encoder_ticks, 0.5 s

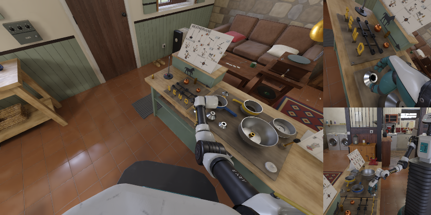R joints 35 -5 55 -7 -53 4, 638 -186 53, 0 0 -100, 100 -1 0, 44, tips 15 17 124, 24 76 125, 6 77 125, -10 41 66, -21 39 60. Torso joints 397. Base. Camera 73 10 733, 61 11 -79, 17 -99 0
2452,1993,2677,1974,1443,2097,44,15,17,124,24,76,125,6,77,125,-10,41,66,-21,39,60,397,0,0,2048

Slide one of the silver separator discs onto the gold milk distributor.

2455,1996,2638,1972,1481,2102,42,15,19,124,24,73,125,6,74,125,-10,41,66,-21,39,60,397,0,0,2048
